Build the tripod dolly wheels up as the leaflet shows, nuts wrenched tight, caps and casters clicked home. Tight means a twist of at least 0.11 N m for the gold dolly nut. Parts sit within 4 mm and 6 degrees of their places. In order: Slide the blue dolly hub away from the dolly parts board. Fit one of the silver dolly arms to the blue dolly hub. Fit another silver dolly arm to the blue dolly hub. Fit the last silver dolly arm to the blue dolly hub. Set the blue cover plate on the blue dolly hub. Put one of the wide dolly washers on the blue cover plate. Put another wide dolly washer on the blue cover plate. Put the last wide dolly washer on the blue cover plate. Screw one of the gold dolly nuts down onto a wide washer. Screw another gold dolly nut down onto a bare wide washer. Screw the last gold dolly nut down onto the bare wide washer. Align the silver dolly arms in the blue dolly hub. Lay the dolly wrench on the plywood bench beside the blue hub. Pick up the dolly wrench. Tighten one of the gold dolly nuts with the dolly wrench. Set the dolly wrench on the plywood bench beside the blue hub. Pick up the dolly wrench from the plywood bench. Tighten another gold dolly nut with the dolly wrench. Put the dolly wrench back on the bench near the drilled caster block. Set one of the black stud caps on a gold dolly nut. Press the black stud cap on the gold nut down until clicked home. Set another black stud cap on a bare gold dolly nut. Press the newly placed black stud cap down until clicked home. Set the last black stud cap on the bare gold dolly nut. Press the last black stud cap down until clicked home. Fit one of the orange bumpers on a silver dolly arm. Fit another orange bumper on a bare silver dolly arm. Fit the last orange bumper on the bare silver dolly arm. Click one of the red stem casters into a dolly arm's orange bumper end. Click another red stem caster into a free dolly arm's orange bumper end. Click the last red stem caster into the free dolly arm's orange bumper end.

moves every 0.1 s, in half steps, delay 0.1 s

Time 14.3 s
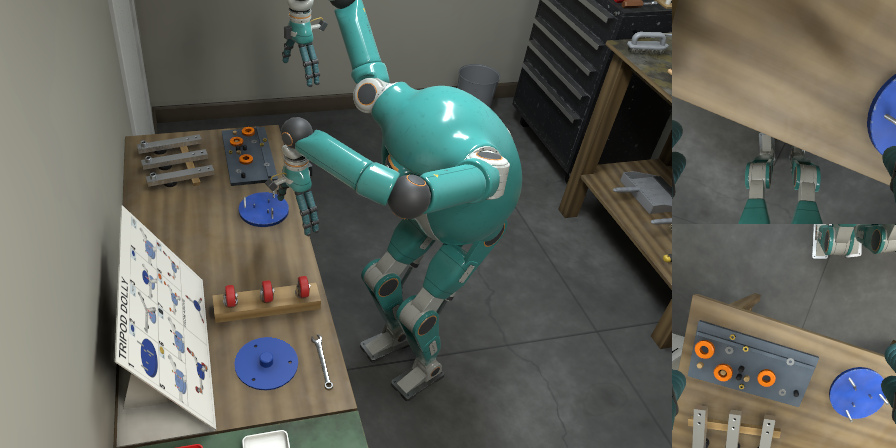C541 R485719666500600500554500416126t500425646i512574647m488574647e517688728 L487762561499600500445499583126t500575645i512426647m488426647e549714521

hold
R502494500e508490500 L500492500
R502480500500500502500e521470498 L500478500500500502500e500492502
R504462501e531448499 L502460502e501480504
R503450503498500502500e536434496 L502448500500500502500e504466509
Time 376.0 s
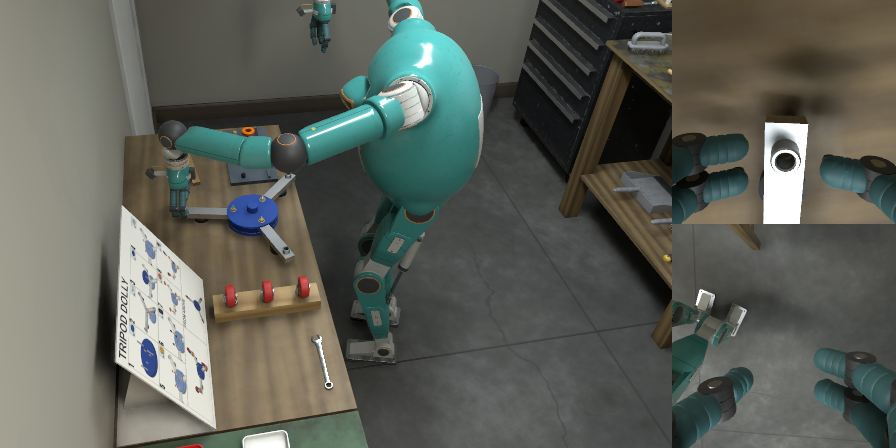C541 R501743756500600500466500594039t500471645i512528646m488528646e555694806 L411785588500600500499500600041t500530629i512472630m488471631e483723569

L500522500
L500514500
hold
hold
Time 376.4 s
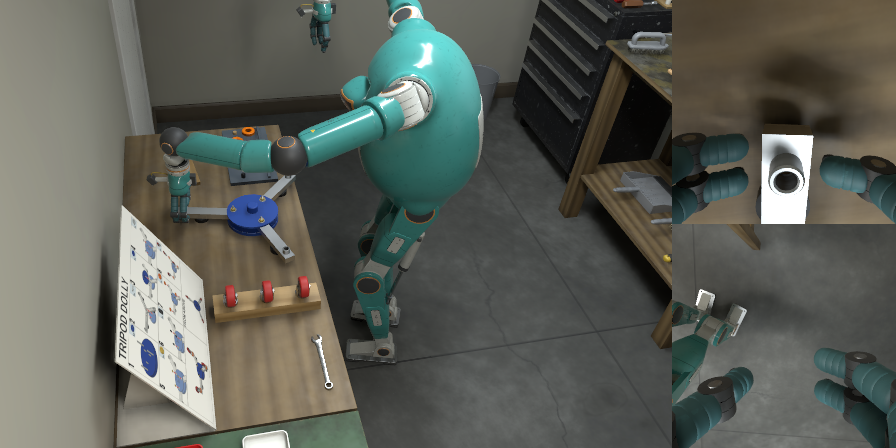C541 R501743756500600500466500594039t500471645i512528646m488528646e555694806 L411790588500600500499500600041t500530629i512472630m488471631e483725569

Lt500496500i500504500m500505499
Lt500488500i500512500m500512499
Li500512500m500512500
Lt500491500i500507500m500505500
Lt500505500i500500499
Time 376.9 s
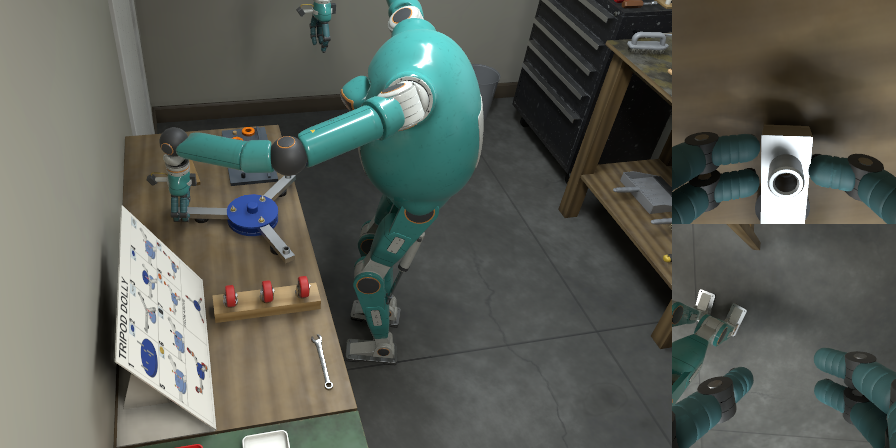C541 R501743756500600500466500594039t500471645i512528646m488528646e555694806 L411790588500600500499500600025t500522630i512480631m488480631e483725569

Lt500503498i500502498m500501498
Lt500501498i500504498m500503498
Lt500497498i500504498m500504498
hold
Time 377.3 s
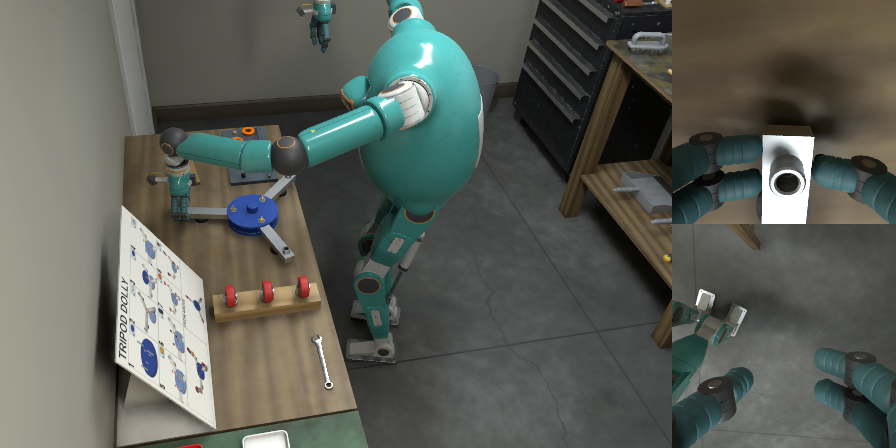C541 R500743756500600500466500594039t500471645i512528646m488528646e555694806 L411790588500600500499500600026t500524629i512481630m488481630e483725569

Lt500495499i500505499m500505499
hold
Li500505499
Li500505498
Lm500505498
L500500500
L501500498
L500500496
L501500494
L501500494
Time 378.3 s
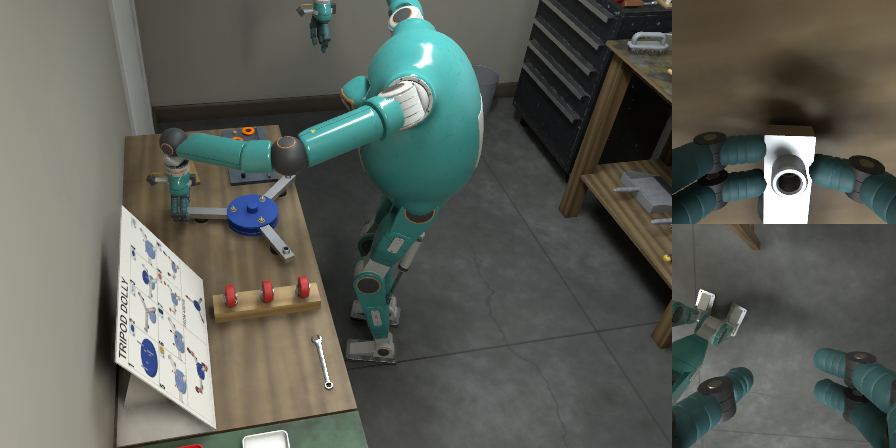C541 R501743756500600500466500594039t500471645i512528646m488528646e555694806 L411790588500600501499499600024t500523629i512482630m488483630e483725569

L499500493
hold
hold
hold
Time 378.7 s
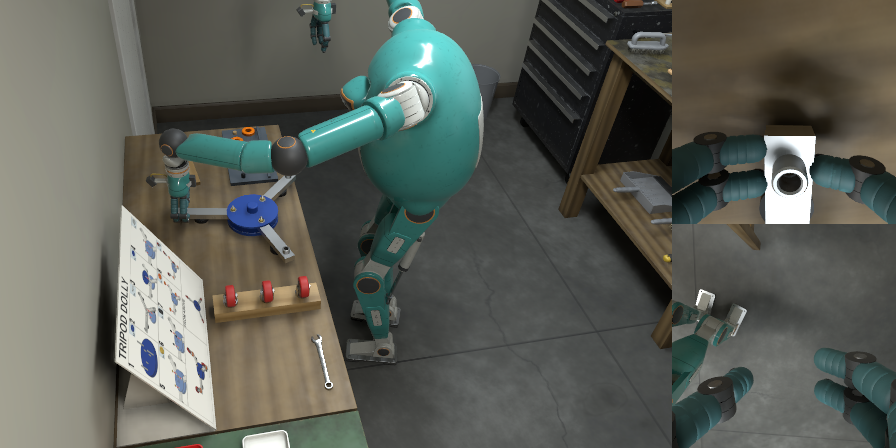C541 R501743756500600500466500594039t500471645i512528646m488528646e555694806 L411790587500600500499500600024t500524629i512482630m488483630e483725569

L500500496
hold
L500500496
hold
hold
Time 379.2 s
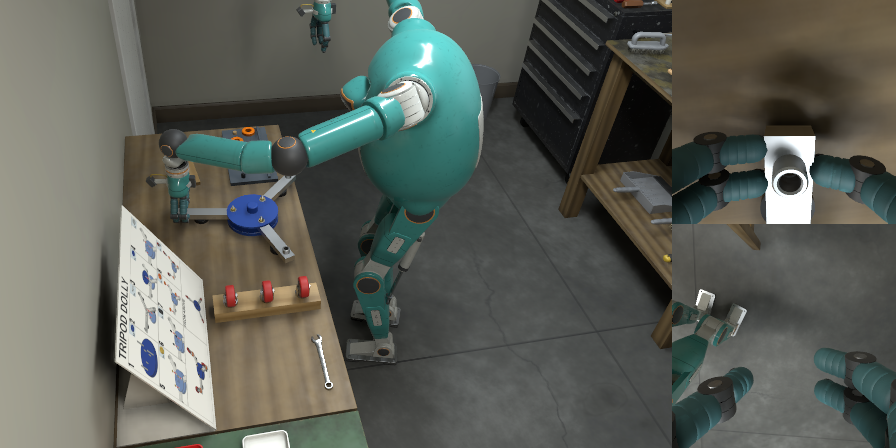C541 R501743756500600500466500594039t500471645i512528646m488528646e555694806 L411790586500600500499500600024t500524629i512482630m488483630e483724569

hold
Lt500497499i500502500m500501500
Lt500501500i500501500m500501500
Lt500502500i500499500m500498500
Lt500503500i500497500m500497500
Lt500503500i500496500m500496500
Lt500507500i500490500m500490500
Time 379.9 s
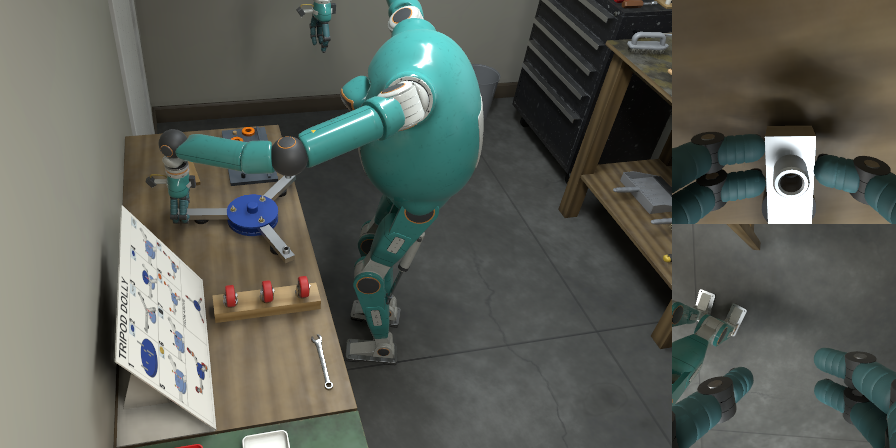C541 R501743756500600500466500594039t500471645i512528646m488528646e555694806 L411790586500600500499500600029t500526630i512481631m488481630e483724568

Lt500505500m500491500
Lt500502500
Lm500496500
hold
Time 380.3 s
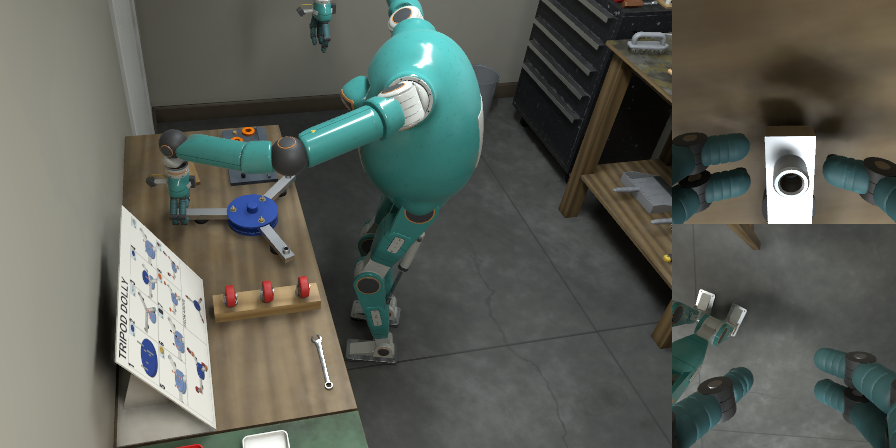C541 R501743756500600500466500594039t500471645i512528646m488528646e555694806 L411790586500600500499500600042t500531630i512472631m488472631e483724569

Lm500499500
hold
L500492500
L500478500
L500464500
L500458500
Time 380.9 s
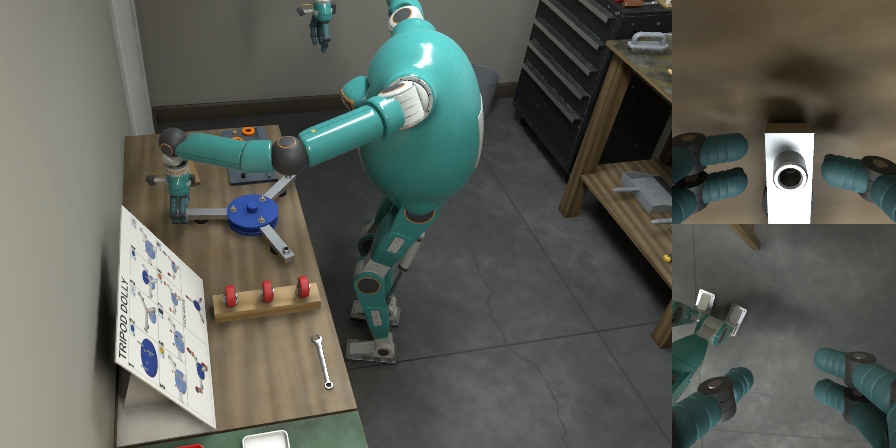C541 R501743756500600500466500594039t500471645i512528646m488528646e555694806 L411788586500600500499500600043t500531630i512471631m488471631e483724568

L503448499498498499500
L509430500498494499500
L529424498500480500500
L557432495501460498500
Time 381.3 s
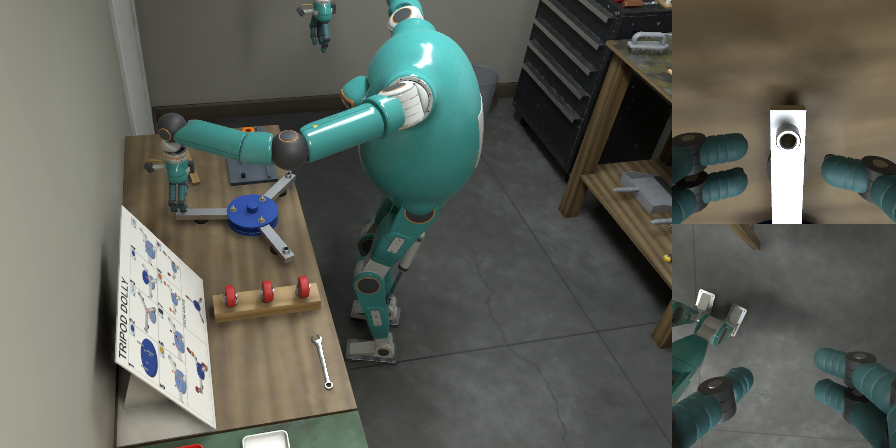C541 R500743756500600500466500594039t500471645i512528646m488528646e555694806 L412776586500600500497500600043t500531630i512471631m488471631e483718567

L580446492501444498500
L591456492501438498500
L597462493501434498500
L597464493499432497500
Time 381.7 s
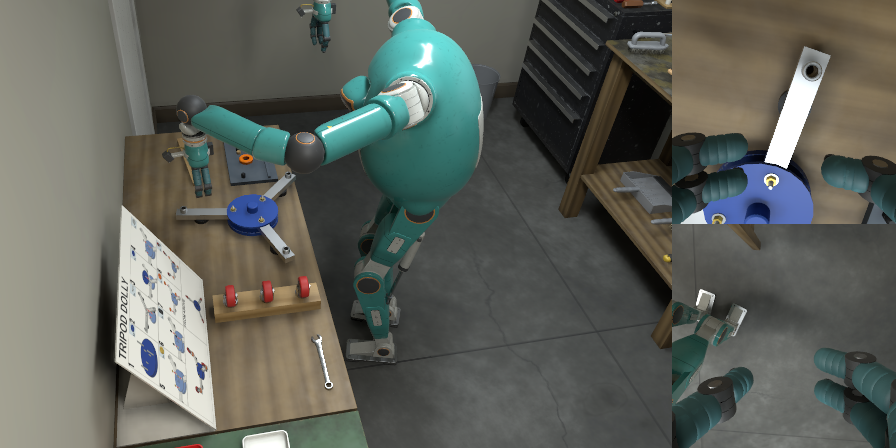C541 R501743756500600500466500594039t500471645i512528646m488528646e555694806 L427763585499600500462500592043t500531630i512471631m488471631e494711553

L593464493499434497500
L587466492501438498500
L572472495501450498500
L549480498501464498500
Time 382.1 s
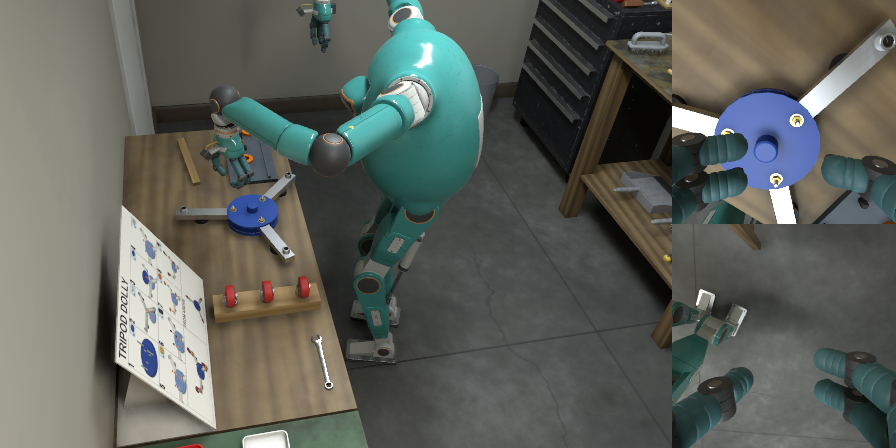C541 R501743756500600500466500594039t500471645i512528646m488528646e555694806 L447755584499600499423500564043t500531630i512471631m488471631e508704542

L529490500501480498500
L512496499501492498500
hold
hold
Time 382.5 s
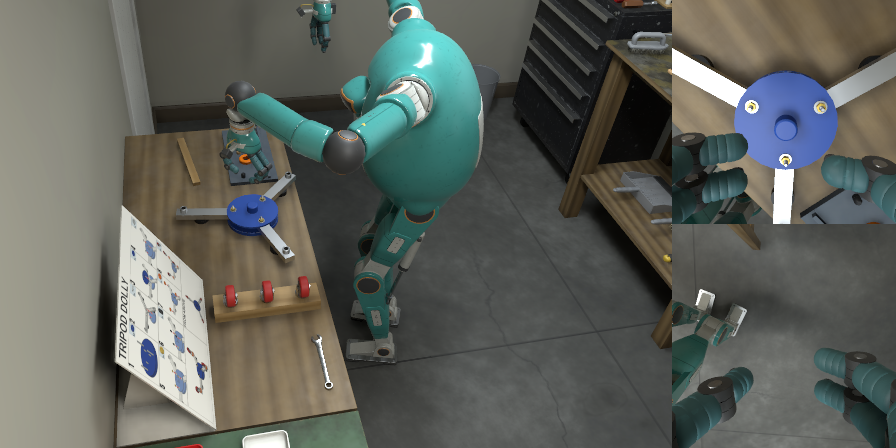C541 R501743756500600500466500594039t500471645i512528646m488528646e555694806 L454753583500600500413500549043t500531630i512471631m488471631e514700539

hold
L507506514
L517514530
L528524550e491502505
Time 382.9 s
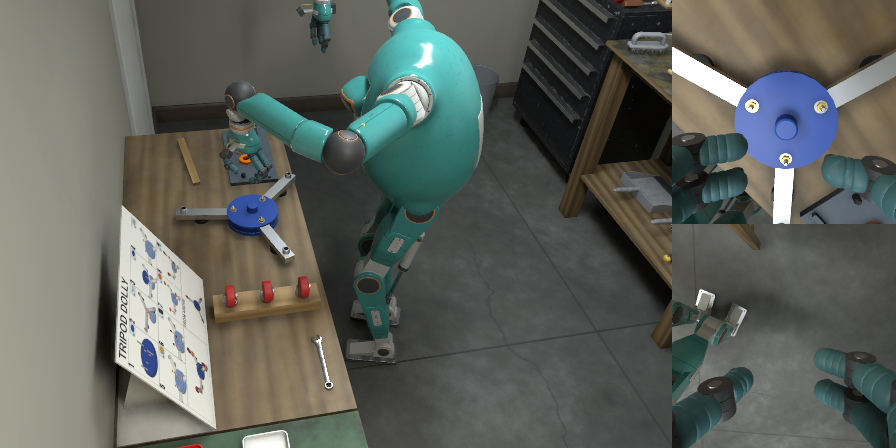C541 R501743756500600500466500594039t500471645i512528646m488528646e555694806 L455753584500600500413500549043t500531630i512471631m488471631e514700540

L537532565
L543536576
L546540579
L547538582
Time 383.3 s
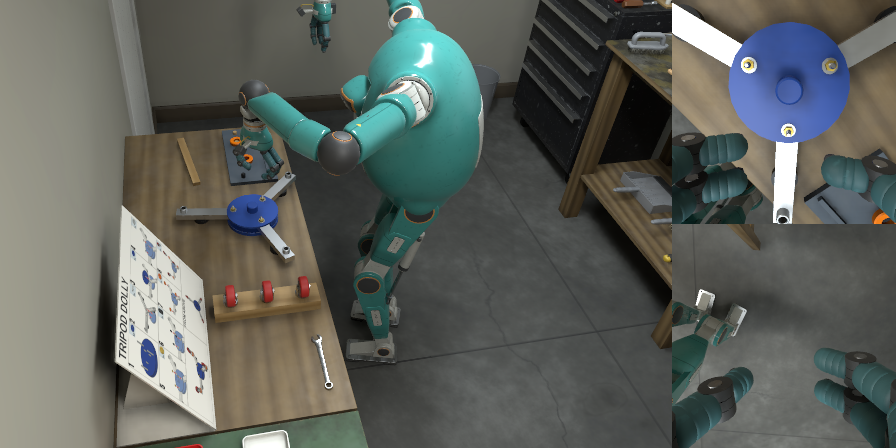C541 R501743756500600500466500594039t500471645i512528646m488528646e555694806 L462759597500600500413500550043t500531630i512471631m488471631e510702541

L549538583
L549540583
L547540582
L542542573
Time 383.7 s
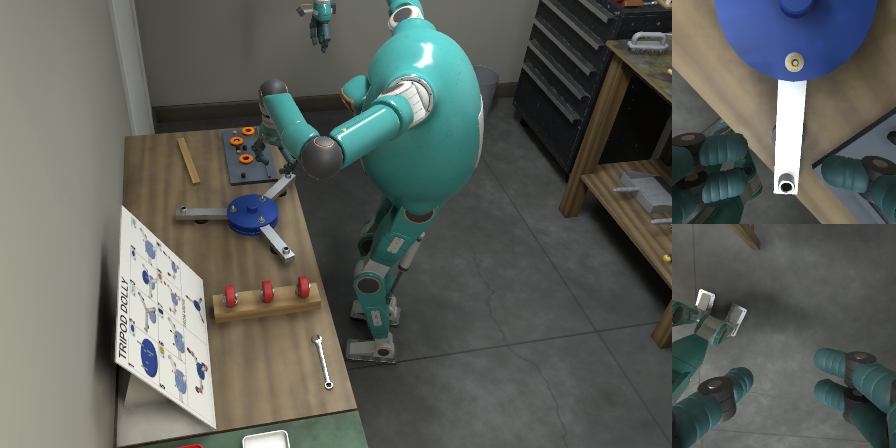C541 R501743756500600500466500594039t500471645i512528646m488528646e555694806 L473768615500600500413500549043t500531630i512471631m488471631e501710547

L538544563
L525540542
L511532520
L504520506
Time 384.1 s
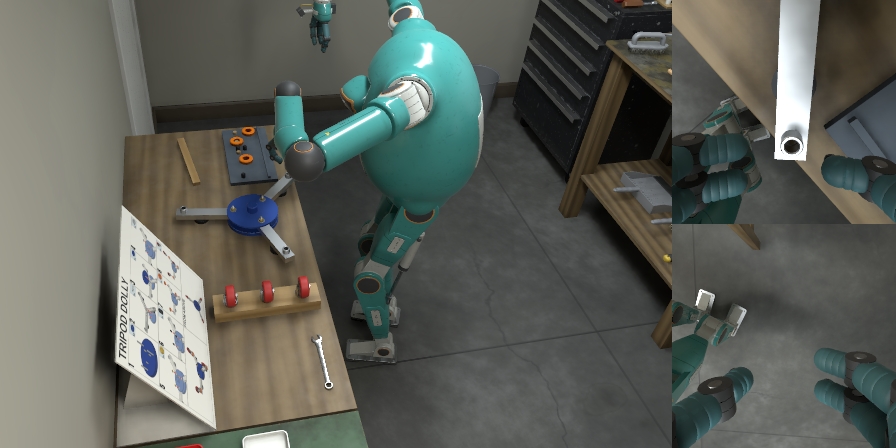C541 R501743756500600500466500594039t500471645i512528646m488528646e555694806 L480777629500600500413500549043t500531630i512471631m488471631e492719556

hold
hold
hold
L497508503t500499500i500501500m500501500
L494518504
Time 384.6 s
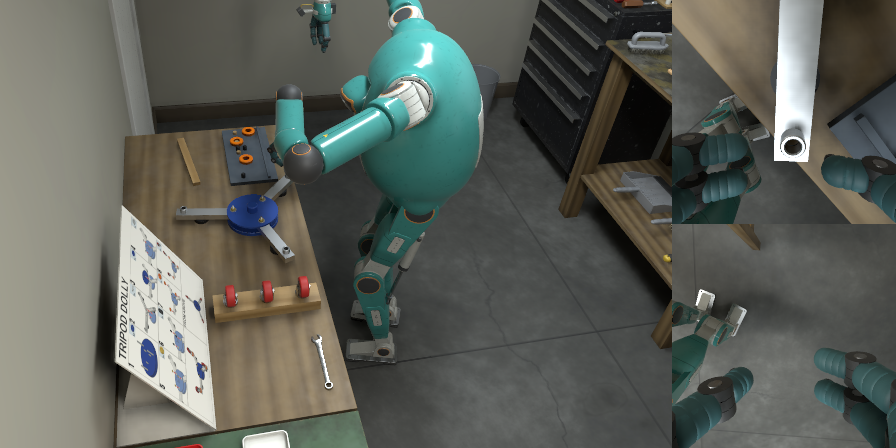C541 R501743756500600500466500594039t500471645i512528646m488528646e555694806 L481779629500600500413500549043t500531630i512471631m488471631e492721556

L494524504t500499500
L497524503
L499526502
L499526502
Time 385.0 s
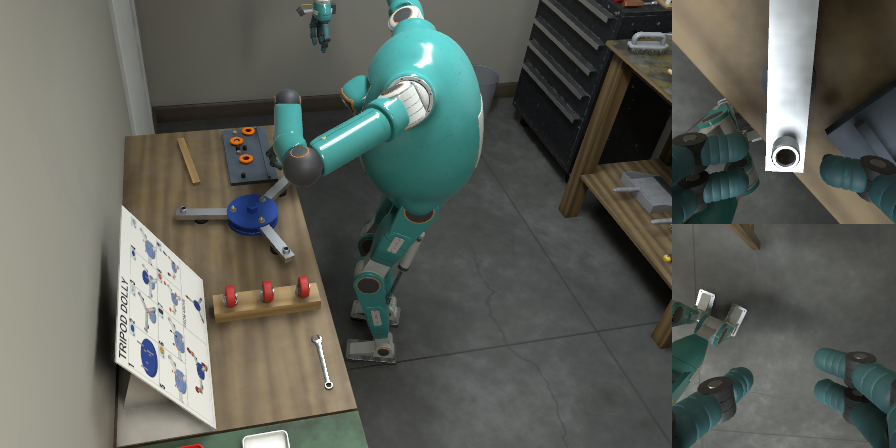C541 R501743756500600500466500594039t500471645i512528646m488528646e555694806 L480784630501600500413500549041t500530630i512472631m488472631e491724557

L500524500
L500522500
L500514500
hold
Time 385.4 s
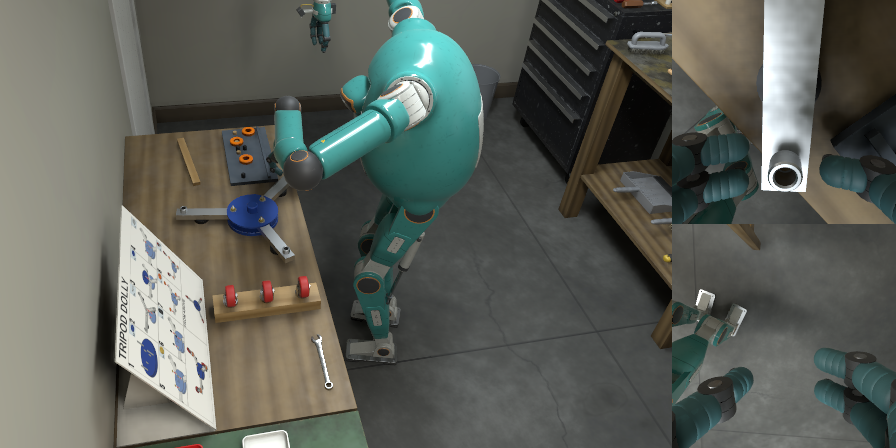C541 R501743756500600500466500594039t500471645i512528646m488528646e555694806 L479789630500600500413500550041t500529630i512472631m488472631e492727557

hold
Lt500496500i500505500m500504500
Lt500488500i500512500m500512500
Li500512500m500512500
Lt500491500i500505500m500505500
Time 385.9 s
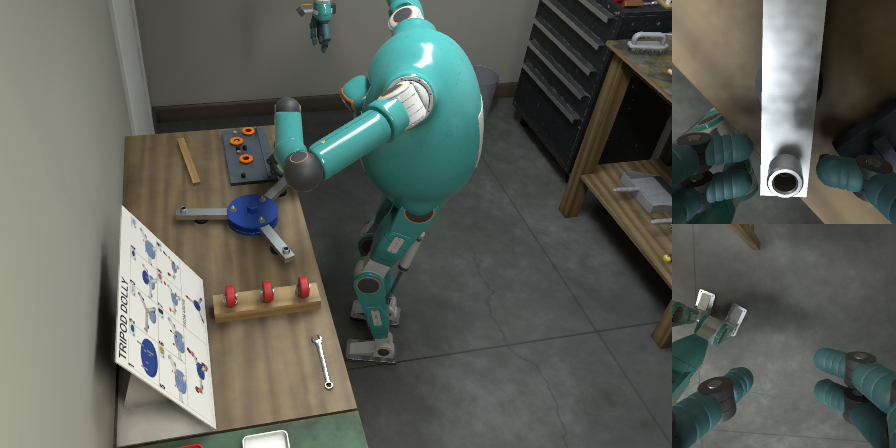C541 R501743756500600500466500594039t500471645i512528646m488528646e555694806 L480790630500600500413500550033t500525630i512476631m488476631e492727557

Lt500504499i500501499
Lt500503498i500503498m500502498
Lt500500497i500505497m500504498
Lt500497498m500504498
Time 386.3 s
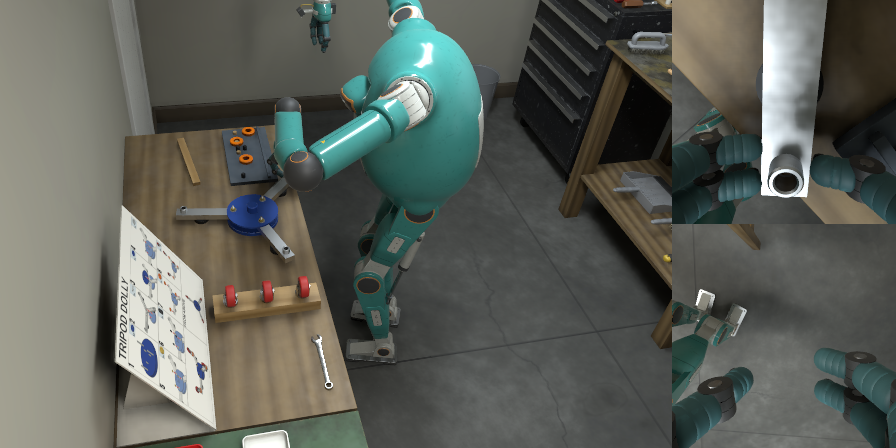C541 R501743756500600500466500594039t500471645i512528646m488528646e555694806 L480790630501600500413500550026t500524629i512481631m488481630e492727557

hold
Lt500495498i500506498m500505498
Lt500496499
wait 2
L495498502e497492503
L492498503
L491500505
L494500504
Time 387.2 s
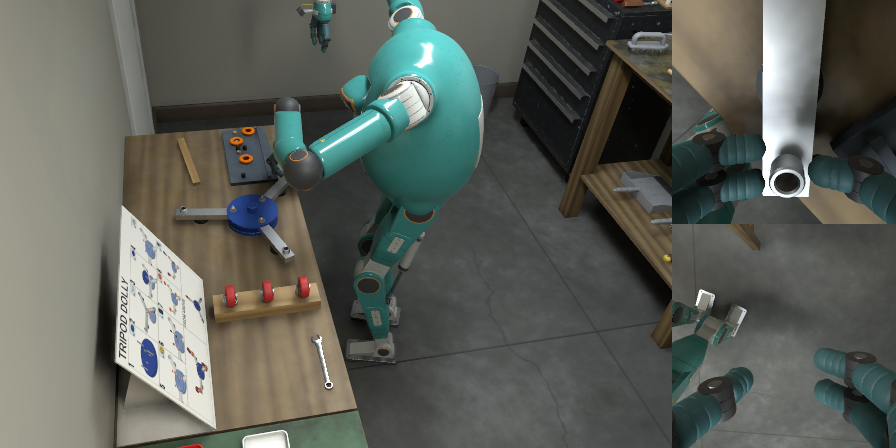C541 R501743756500600500466500594039t500471645i512528646m488528646e555694806 L479790631500600500413500549024t500523629i512482631m488482630e492726558

hold
L497500501
hold
hold
L500500500
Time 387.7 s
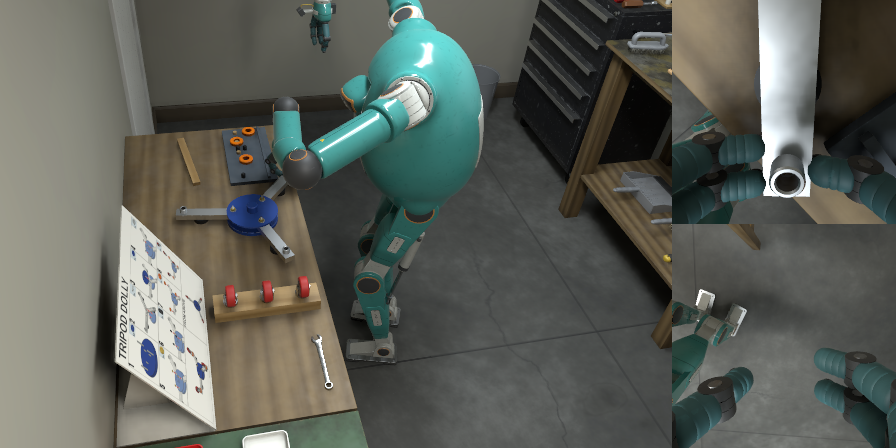C541 R501743756500600500466500594039t500471645i512528646m488528646e555694806 L478790631500600500413500549024t500523629i512482631m488482630e491726558

hold
L503500499
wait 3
L503500499
hold
hold
Li500504498m500502499
Lt500499500i500502500m500501500
Lt500501500i500499500m500499500
Lt500502500i500498500m500498500
Lt500503500i500496500m500496500
Lt500504500i500495500m500495500
Lt500508500i500491499m500491500
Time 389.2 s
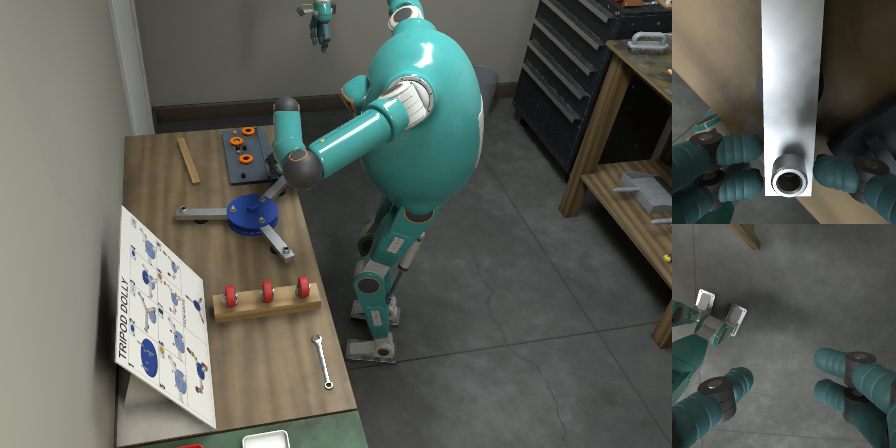C541 R501743756500600500466500594039t500471645i512528646m488528646e555694806 L479790631500600500413500549030t500526629i512479631m488480630e491726558

Lt500504500m500492500
hold
hold
Li500499500
hold
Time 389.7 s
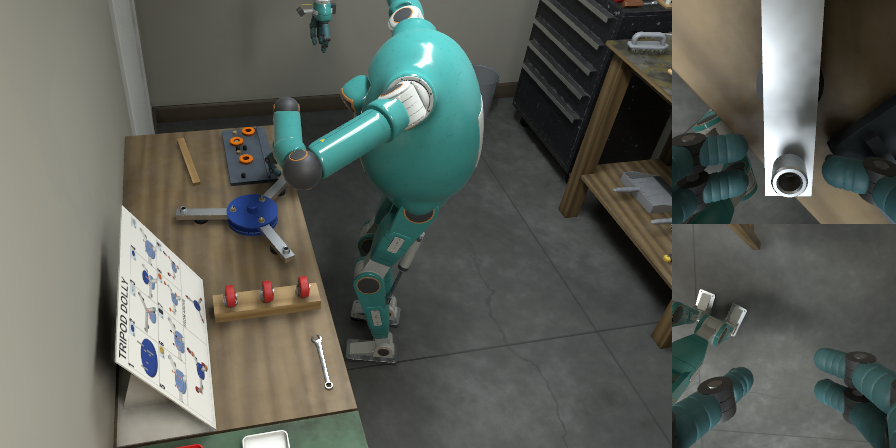C541 R501743756500600500466500594039t500471645i512528646m488528646e555694806 L479790631500600500413500550043t500531629i512471630m488471630e491726558

L500498500
L500484500
L500468500
L500454500
L497444497
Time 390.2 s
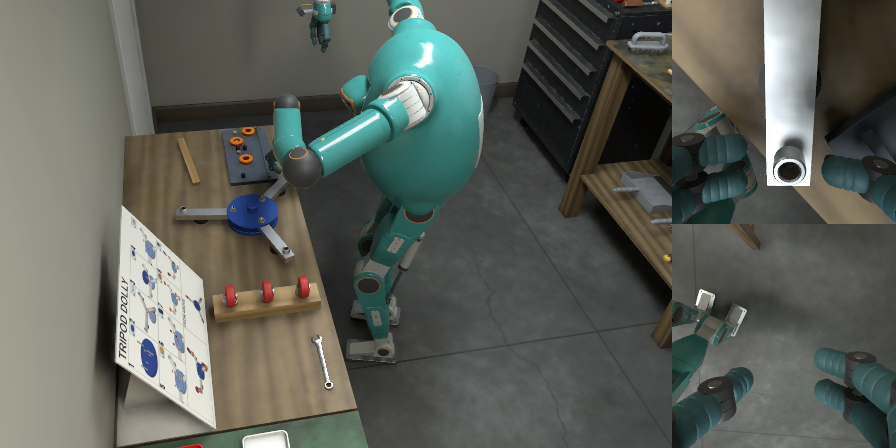C541 R501743756500600500466500594039t500471645i512528646m488528646e555694806 L479786631500600501413500550043t500531629i512471630m488471630e491725558

L491430485
L485420469
L471430443500498500500
L457448420
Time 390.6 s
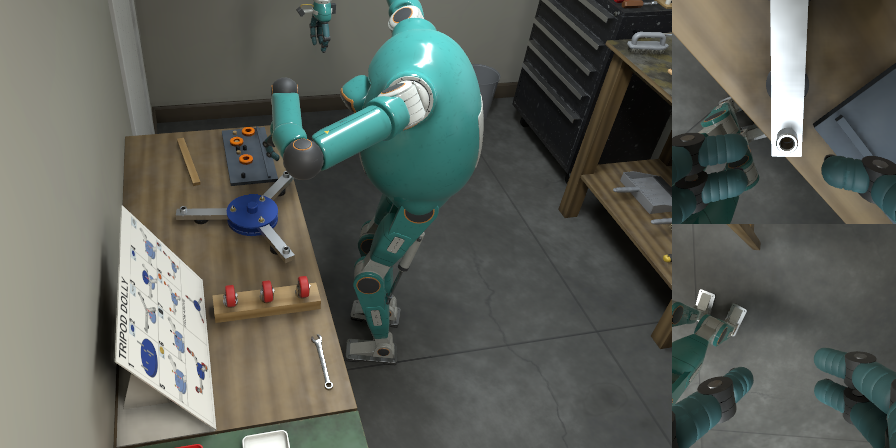C541 R501743756500600500466500594039t500471645i512528646m488528646e555694806 L477772628500600501413500549043t500531629i512471630m488471630e492716555

L448460409500498500500
L447464407500496500500
L450466406
L450466406
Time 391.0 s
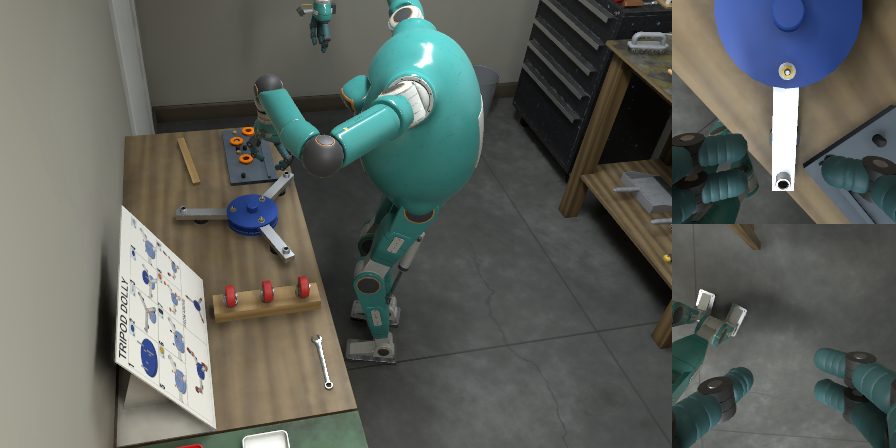C541 R501743756500600500466500594039t500471645i512528646m488528646e555694806 L467762609500600501412500548043t500531629i512471630m488471630e504707545

L452468411498498499500
L453470418
L464476438499498502500
L477484457e510482498
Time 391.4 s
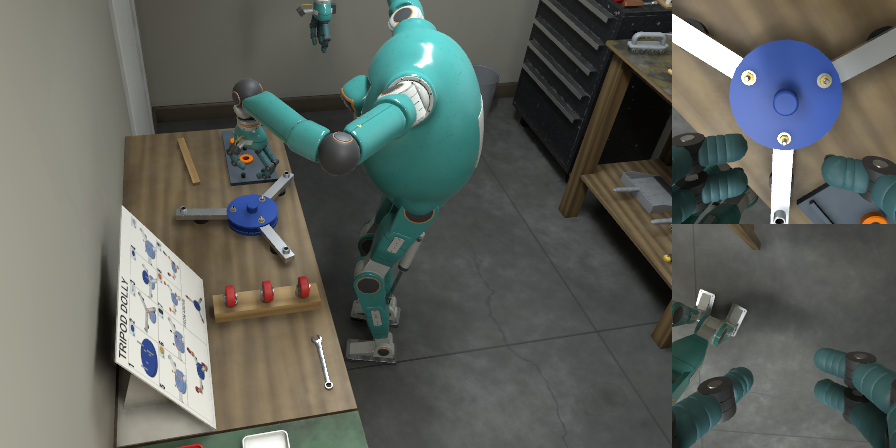C541 R501743756500600500466500594039t500471645i512528646m488528646e555694806 L457755590501600500411501546043t500531629i512471630m488471630e512702541

L489492480e504488500
L496498494
hold
hold
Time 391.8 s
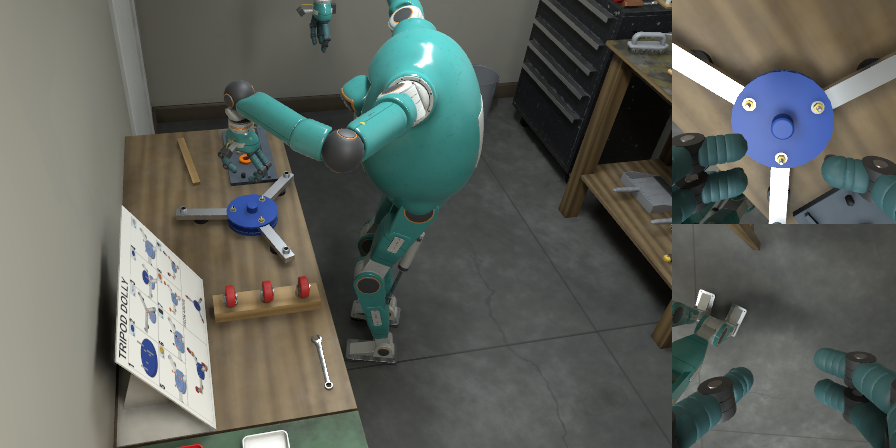C541 R501743756500600500466500594039t500471645i512528646m488528646e555694806 L454752584500600500411500546043t500531629i512471630m488471630e513699540

hold
hold
E508500
E528500
E549500
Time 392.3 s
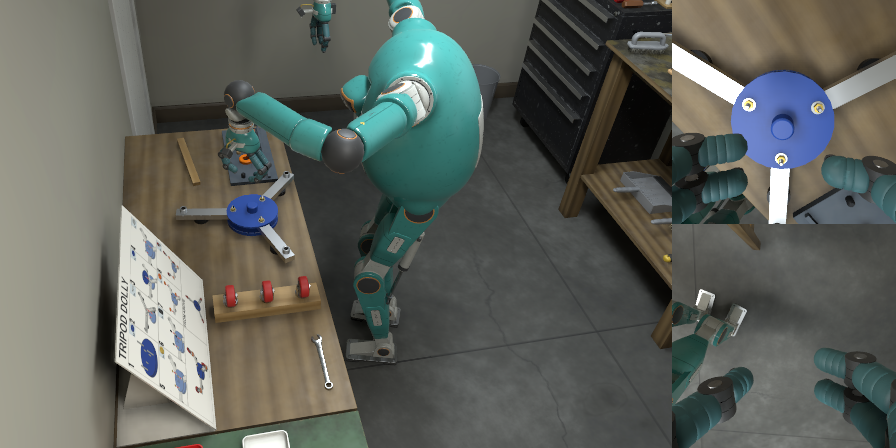C541 R501743756500600500466500594039t500471645i512528646m488528646e555694806 L454753584500600500411500546043t500531629i512471630m488471630e513700540

E557500
E544500
hold
hold
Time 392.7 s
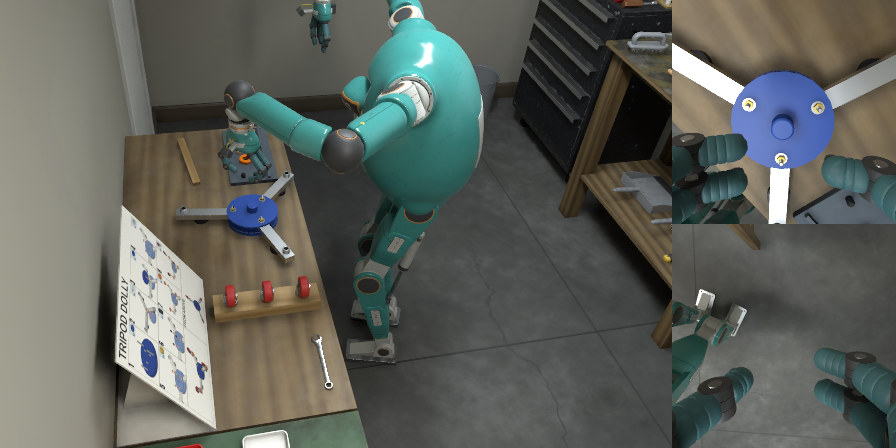C541 R501743756500600500466500594039t500471645i512528646m488528646e555694806 L454753584500600500411500546043t500531629i512471630m488471630e513700540

hold
hold
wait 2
L508502483500498500500t500496500i500503500m500503500
L518504464500494500500t500487500i500511500m500511500
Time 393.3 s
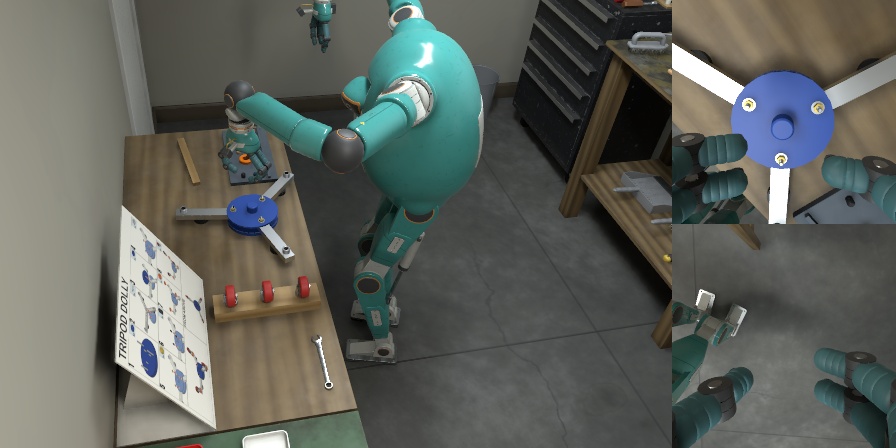C541 R501743756500600500466500594039t500471645i512528646m488528646e555694806 L454753584500600500411500546043t500531629i512471630m488471630e513700540

L530506439500488500500t500495500i500503500m500503500
L538510423501486498500t500499499
L542510411501484498500t500502500i500503500m500503500
L545512403500484500500t500499500i500505500m500505500
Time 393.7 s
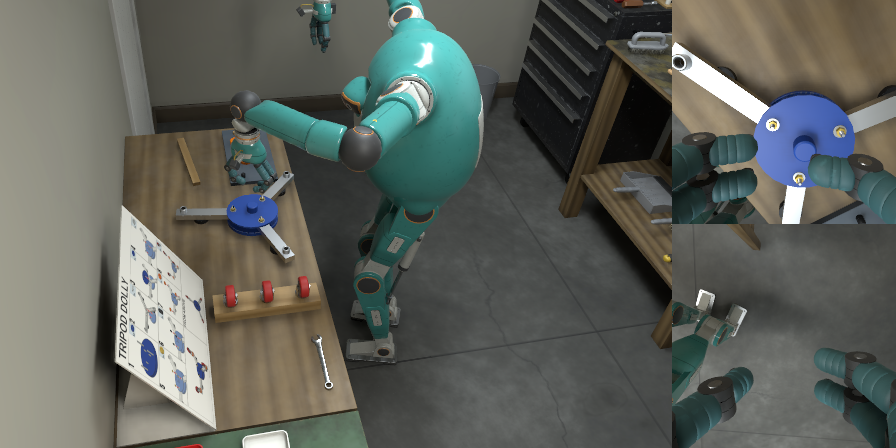C541 R501743756500600500466500594039t500471645i512528646m488528646e555694806 L459754572500600500408500539031t500524629i512476630m488476630e524694536

L548512403500482500500t500497500
L548510403500482500500t500496500i500505500m500505500
L546510402500482500500t500496500i500503500m500503500
L546512402500484500500
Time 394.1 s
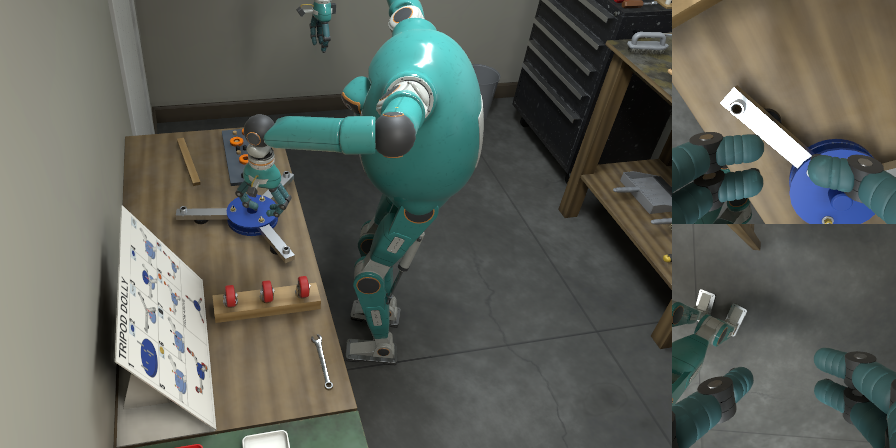C541 R501743756500600500466500594039t500471645i512528646m488528646e555694806 L470756552500600500404500527024t500522629i512481630m488481630e540683535

L545512403500484500500t500501500
L548512403500482500500t500499499i500502499m500502499e535480507
L548512403500482500500t500501500i500501500m500501500e529488505
L545510403500484500500t500498499i500502499m500502499
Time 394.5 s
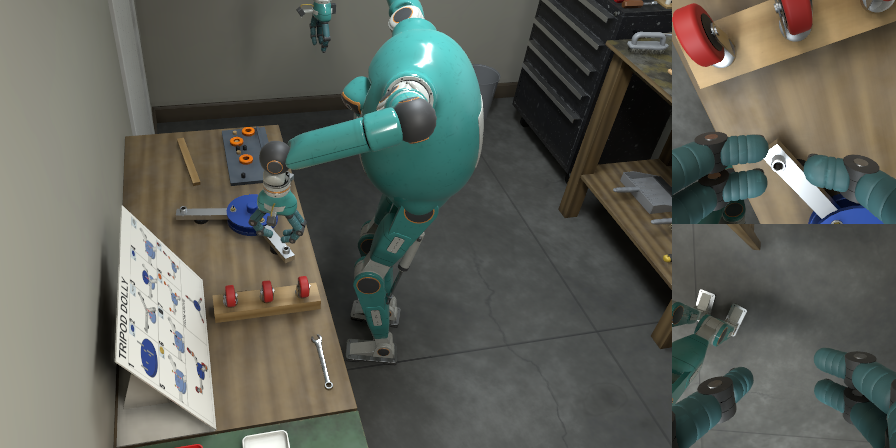C541 R501743756500600500466500594039t500471645i512528646m488528646e555694806 L480759530500600501401500515020t500520629i512483630m488483630e550676537

L545512403498484499500t500499500i500500501m500500501
L545512403498482499500t500498501i500499501m500499501
L547512404500482500500t500499501
L547512404500484500500i500499500m500499500
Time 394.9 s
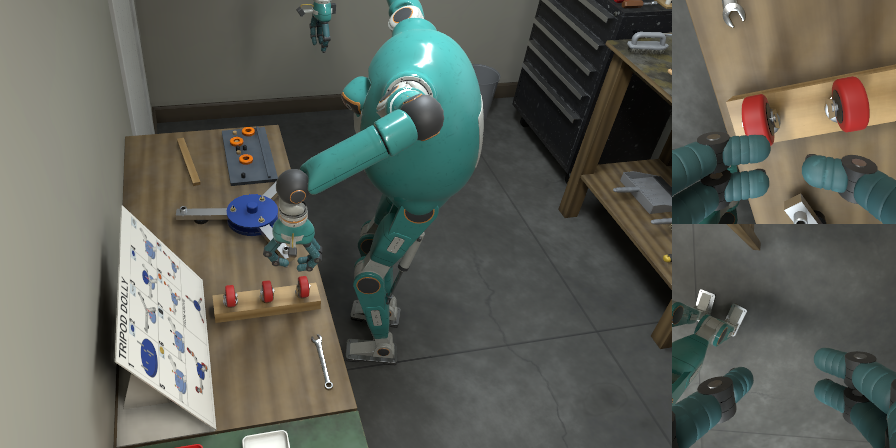C541 R501743756500600500466500594039t500471645i512528646m488528646e555694806 L490761509500600501400500502018t500519629i512484630m488484631e552675538

L546512402498484499500
L545514403498482499500
L545518406499482502500
L542528411499484502500
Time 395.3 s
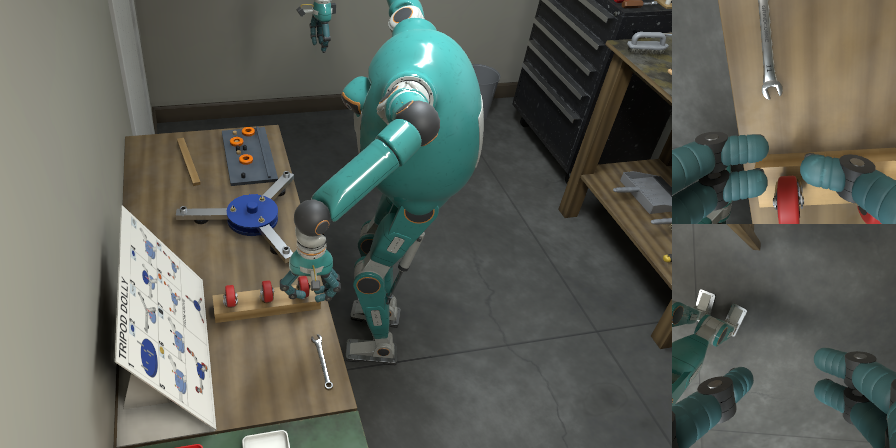C541 R501743756500600500466500594039t500471645i512528646m488528646e555694806 L500763489500600501401500489018t500518630i512483631m488483631e550679536

L533550432498488499500
L520568458498494499500
L509570479
L502560494
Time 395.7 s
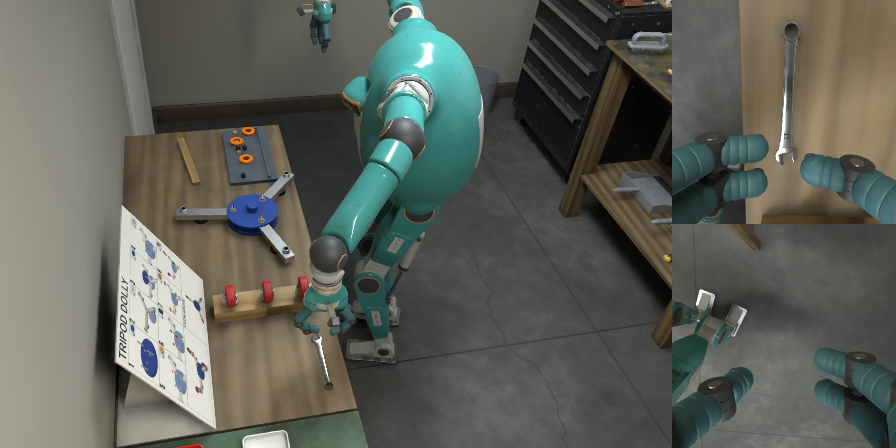C541 R501743756500600500466500594039t500471645i512528646m488528646e555694806 L507773474500600501402500481019t500518630i512483631m488483631e543688533

L502546501
L502536501
L500522500500498500500
hold
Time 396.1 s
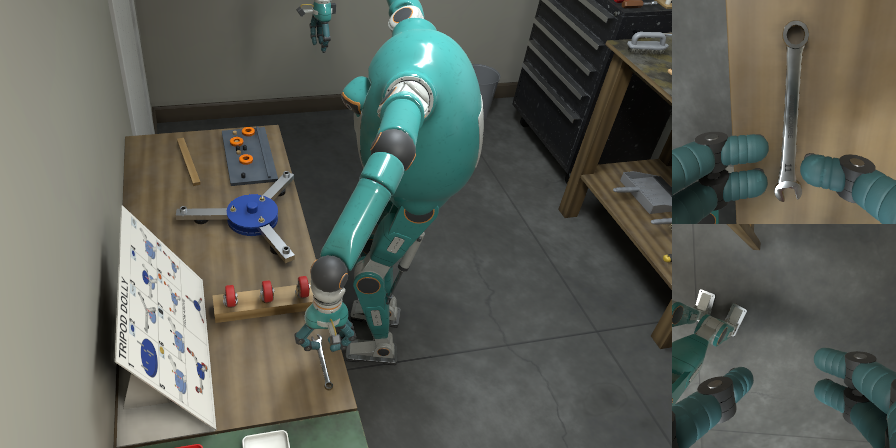C541 R501743756500600500466500594039t500471645i512528646m488528646e555694806 L508784473500600500402500481019t500518630i512483631m488483631e539693532

hold
hold
L498502499
L498506499
L498510499
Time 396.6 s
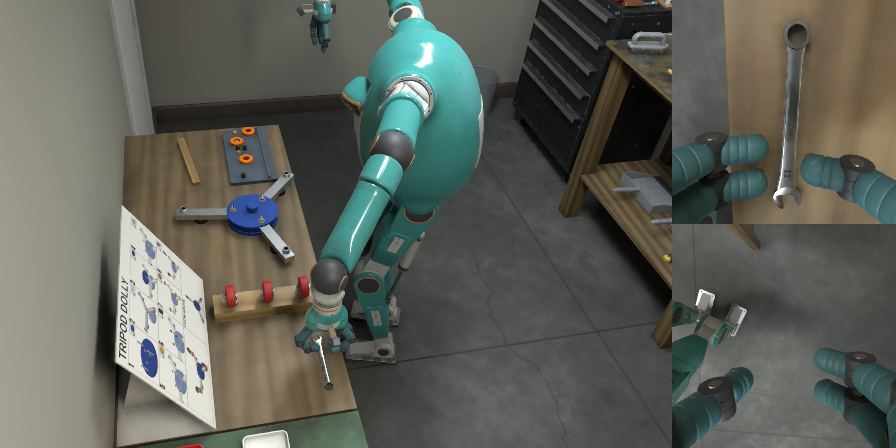C541 R501743756500600500466500594039t500471645i512528646m488528646e555694806 L508785473500600500402500480019t500518630i512483631m488483631e538694532

L497512498
L497512498
L500510497
L500510497
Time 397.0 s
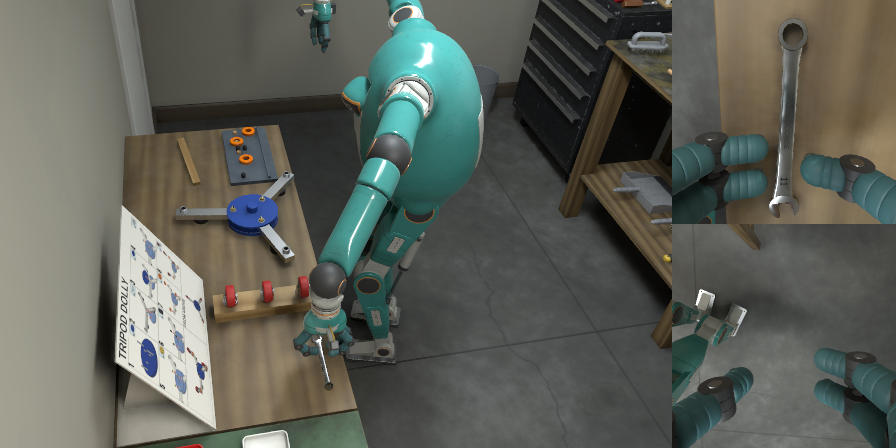C541 R501743756500600500466500594039t500471645i512528646m488528646e555694806 L507788473500600501402500480019t500518630i512483631m488483631e537696532

L500512497499502502500
L498512499
L498512499
L498512499
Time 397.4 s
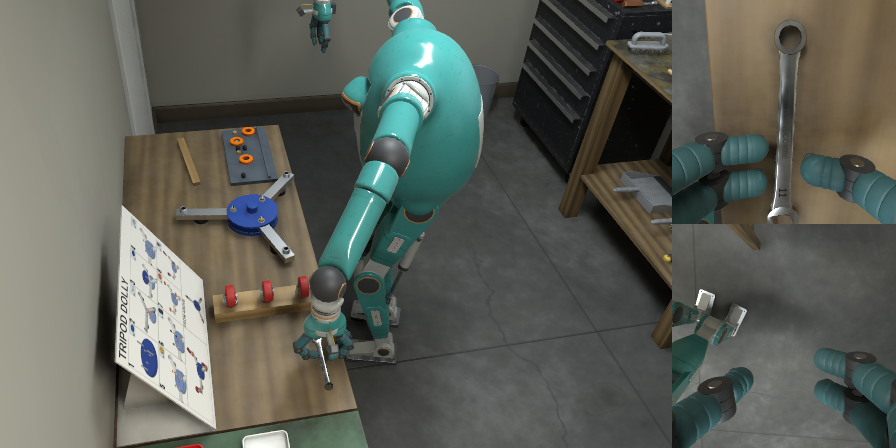C541 R501743756500600500466500594039t500471645i512528646m488528646e555694806 L507790472499600500402499481019t500518630i512483631m488483631e536698532

L500512500
L500510500
L500510500
L500512500
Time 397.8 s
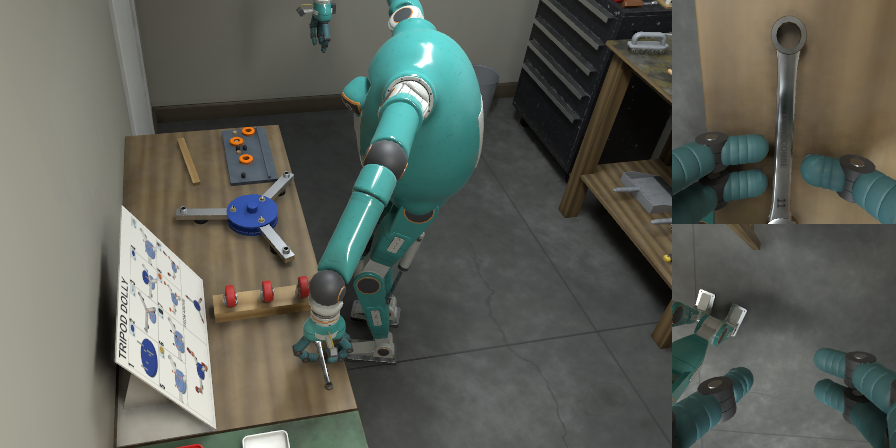C541 R501743756500600500466500594039t500471645i512528646m488528646e555694806 L507792472499600500402499481019t500518630i512483631m488483631e536700531

L500512500
L500512500
L500500500
hold
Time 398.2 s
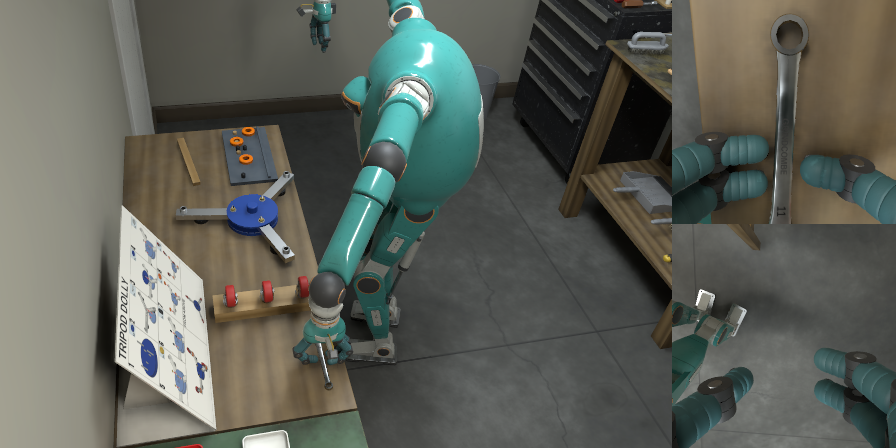C541 R501743756500600500466500594039t500471645i512528646m488528646e555694806 L507794472499600500402499481018t500518629i512483630m488483630e535701531

hold
hold
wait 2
Lt500495500i500505500m500505500
L500502500
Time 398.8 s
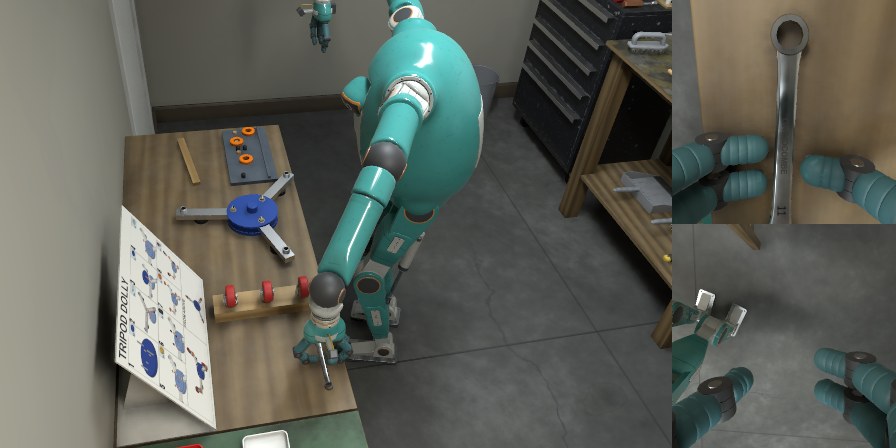C541 R501743756500600500466500594039t500471645i512528646m488528646e555694806 L507794472499600500402499481018t500518629i512483630m488483630e535701531

Lm500505500
Lt500497500i500505500m500505500
Lt500497500m500505500
L500504500t500502500i500499500m500501500
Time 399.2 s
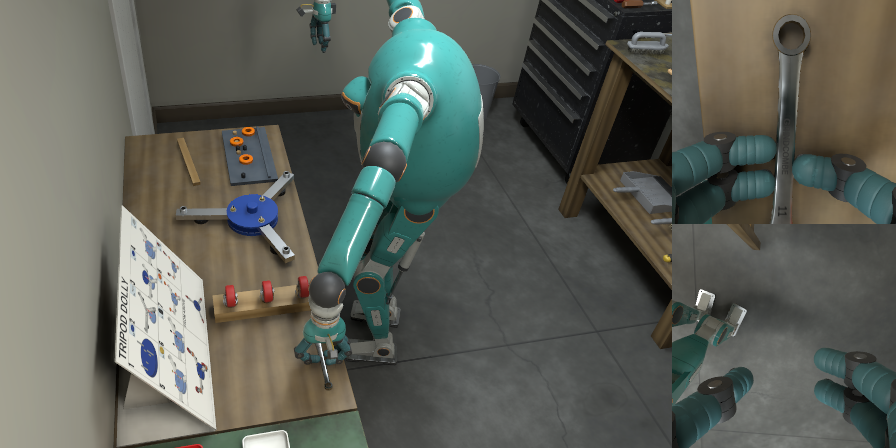C541 R501743756500600500466500594039t500471645i512528646m488528646e555694806 L507794472499600500402499481009t500514629i512488630m488488631e535701531

Lt500500499i500500499m500501499
L500504500t500498498i500501499m500501498
Lm500501499
Lt500497499i500502500m500502500
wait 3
